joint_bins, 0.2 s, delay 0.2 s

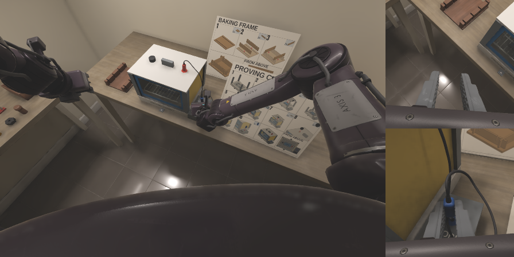R joints 85 19 -137 89 -11 -61 -35, 622 -101 79, 88 -5 -47, -5 -100 0, 14. L joints 120 71 -113 124 -73 -20 -30, 516 314 303, 56 11 -82, 20 -98 0, 30. Torso joints 894. Base. Head -6 60. Camera 122 -4 688, 49 -5 -87, -10 -100 0

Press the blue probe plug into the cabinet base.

127 127 127 127 129 128 128 0 128 128 128 128 128 128 128 69 128 128 128 128 128 128
